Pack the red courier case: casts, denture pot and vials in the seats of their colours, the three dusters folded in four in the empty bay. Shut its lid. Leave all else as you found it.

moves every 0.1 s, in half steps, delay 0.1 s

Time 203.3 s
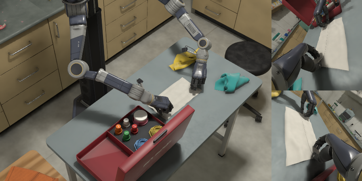C547 R538880564517598503597483515020t515531624i523566625m506565625r490540565l479539559e432819578 L582880609496599483523517596018t516469624i523436625m506435625r490460565l479461559e555815706

Rt500497501i500501501m500501501r500500501l500500501 Lt500501500i500499500m500499500r500500501l500500501
Rt500499500i500501500m500500501r500500502l500500502 Lt500496499i500502499m500502499r500500498l500500499
Rt499496502i501499501r500500502l500500502 Lt499503501i500498501m500498501r500500501l500500501
Rt500499500i500499500m500499500 Lt500498500i500501500m500501500r500499500l501500500
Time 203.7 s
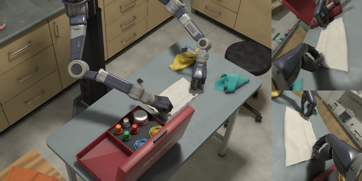C547 R539880564517598503597483515013t516535623i523564625m506562625r490540565l479539559e432819578 L582880608496599483523517596014t516467623i523438625m506437624r490460565l479461559e555815706

Rt500505499i500497499m500498499r500500499l500500499 L497498503t501493498i499503499m500503499r500499498l500499498
Rt500499500i500499499m500501500r500500501l501500500 Lt501488496i499506498m500506498r500500497l501500497
Rt500504499i500497499m500498499r500500499 Lt499504501i500498501m500498501r500500501l500500501
Rt501508498i499495499m500496499r500500497l501501498 L498498501t499502501i501498501m500499501r500500502l500500502
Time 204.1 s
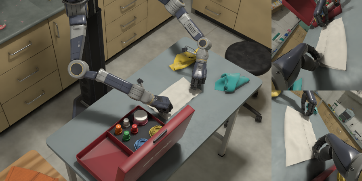C547 R539880564517598503597483515010t515536623i523561624m506561624r490540566l479539559e432819578 L582880609496599483523517596003t516459621i523441624m506441623r490460563l479461557e555815706

Rt501511497i499494499m500495498r500500497l501500497 Lt500497500i500501500m500501500r500499499l500500499
Rr500500497l500500497 Lt501490497i499505498m500505498r500500497
Rt499493503i501504502m500503502r500500503l500499503 Lt500504502i500501501m500501501r500501501l500500501
Rt499497501i500502500m500501501r500500502l500500502 Lt500504502i501498501m500499501
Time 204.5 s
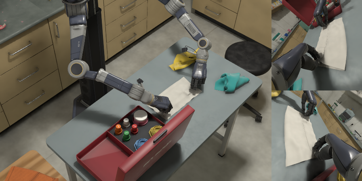C547 R539880564517598503597483515000t516544621i523557624m506557623r490540562l479539556e432819578 L582880609496599483523517596001t516457621i523442624m506442623r490459563l479461557e555815706

Rt500502499i500499499m500498500r500501499l500501499 Lt500498500i500501500m500501500r500499500l501500500
Rt501506498i500496499m500496499r500500497l501500497 Lt501489496i499506498m500505498r500500497l501500497
Rt501508497i500496499m500495498r500500497l501500498 Lt501489496m500505498r500500497
Rr500500497l500501498 L500496503t499502502i501501501m500502501r500500503l500500502
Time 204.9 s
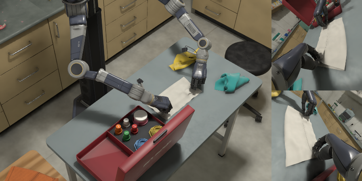C547 R539880564517598503597483515000t516544622i523556624m506556624r490540562l479539556e432819578 L582880609496599483523517596000t516457622i523443624m506443624r490460563l479461556e555815706

Ri499497499l500500498 Lt499507502i501497501
Rr500500497l500500498 Lm500502502l500500503
Rr500501497l500501498 Lm500504501
Rl500501498 Lm500505500
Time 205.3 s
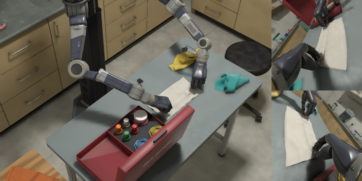C547 R539880564517598503597483515000t516545621i523556624m506555623r490540559l479540553e432819578 L582879609496599483523517596006t515463624i524440625m506445625r490460566l479461559e555815706

Rl500501498 Lm500506499
Rr499501499 Lm500505500
Rl500501499 Lt501499500i500501500m500501500
Rr500501499 Lt501493498i499504499m500502498r500500498l500500499
